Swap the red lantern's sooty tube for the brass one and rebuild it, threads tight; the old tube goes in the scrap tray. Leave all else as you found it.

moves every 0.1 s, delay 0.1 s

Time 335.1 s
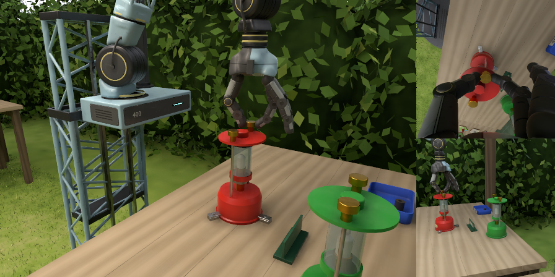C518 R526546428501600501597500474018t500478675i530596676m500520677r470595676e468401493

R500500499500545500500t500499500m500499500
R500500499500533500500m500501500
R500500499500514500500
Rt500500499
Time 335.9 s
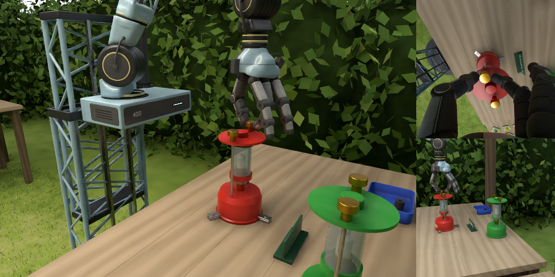C518 R526546428501600500555500417027t500474676i530599675m500524677r470597675e471402497

Rt500498500i500514491m500502501r500516489
R500498500500488500500i500512491r500513491
R500495500500469500500i500510492r500510493
R500494500500458500500r500506495
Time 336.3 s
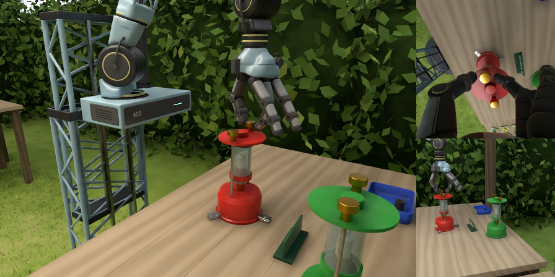C518 R526546428501600500557500418035t500469676i530616664m500528678r470616664e471401496

R499497500500456500500i500503497
R500499500500457500500r500502498
R500500500500457500500i500503497
R500500500501457500500e497500495
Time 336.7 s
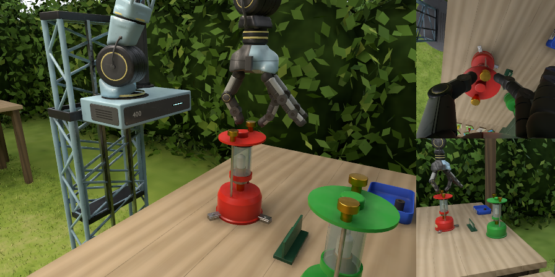C518 R526544428500600500597500474035t500469676i530622660m500528678r470621661e466400493

R500500500501457500500r500504496
R501500501500457500500
R500500500500457499500r500504496
R499500500501457499500r500503497
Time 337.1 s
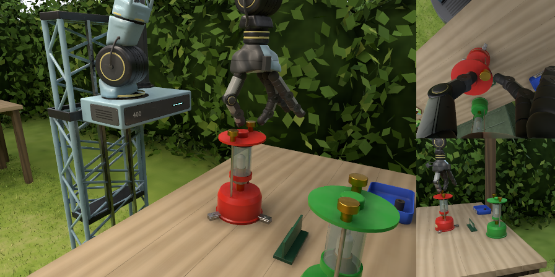C518 R526544428500600500592500539035t500469676i530622659m500528678r470622660e464400490

R499500500500457500500
R500499500500457500500
R500499501500458500500
R500500500500458500500r500503497
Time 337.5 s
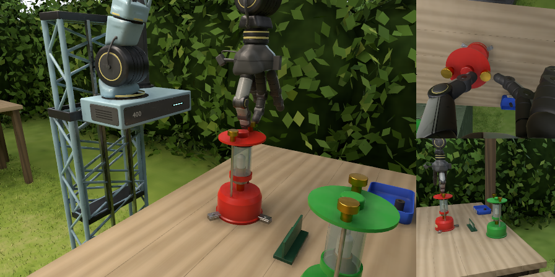C518 R526544429500600500548500588035t500469676i530622659m500528678r470621660e462400488

R500502500501457499500e499500497
R500503500501457499500t500501500i500503498m500498500r500504496
R500504500500457500500t500505500m500495500
R499503500500457500500m500495500
